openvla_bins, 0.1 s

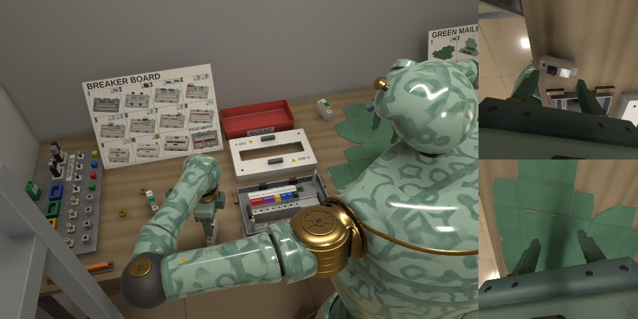R 448 -83 1136, 5 67 74, -54 -61 59, 64. L -78 166 1015, 5 67 75, 10 -75 66, 64. Base. Camera 1761, -5 -67 -74

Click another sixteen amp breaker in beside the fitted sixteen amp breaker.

128 128 128 128 128 128 149 128 130 130 128 129 129 149 128 128 128
